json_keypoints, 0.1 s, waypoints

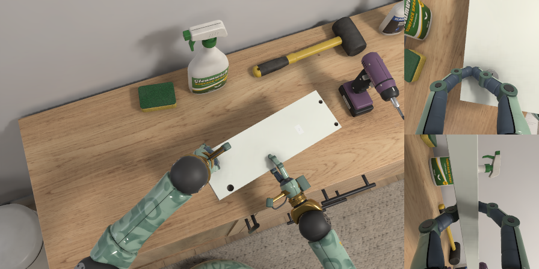R 379 -208 129, 97 21 9, -9 -2 100, 8, tips 0 -12 96, 0 7 94. L 424 -86 155, 36 -40 -84, -93 -23 -28, 0, tips 0 5 95, 0 -3 96. Camera 201 19 970, 32 -11 -94, -33 -94 0
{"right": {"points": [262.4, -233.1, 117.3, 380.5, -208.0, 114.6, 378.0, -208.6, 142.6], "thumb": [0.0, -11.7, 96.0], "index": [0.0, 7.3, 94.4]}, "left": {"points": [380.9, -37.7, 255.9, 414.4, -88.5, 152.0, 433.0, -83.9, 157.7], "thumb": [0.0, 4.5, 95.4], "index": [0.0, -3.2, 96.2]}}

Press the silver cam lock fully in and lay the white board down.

{"right": {"points": [262.5, -232.5, 117.3, 380.2, -207.4, 119.3, 378.3, -207.9, 139.5], "thumb": [0.0, 20.3, 73.0], "index": [0.0, -27.7, 49.4]}, "left": {"points": [380.2, -38.0, 258.6, 413.7, -88.9, 154.7, 432.4, -84.3, 160.4], "thumb": [0.0, 1.5, 94.0], "index": [0.0, 2.6, 94.3]}}
